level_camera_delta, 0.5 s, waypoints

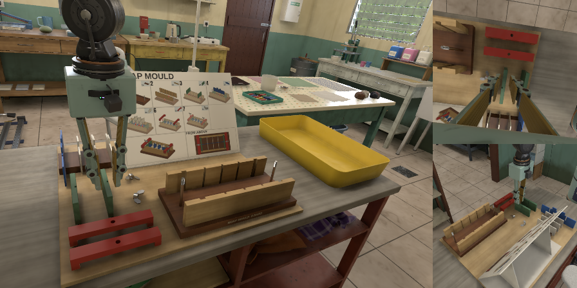R -204 373 516, 0 100 0, -88 0 -47, 28. Camera 484, 6 45 89, 99 -13 0

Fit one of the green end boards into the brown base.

R500533500500501501500
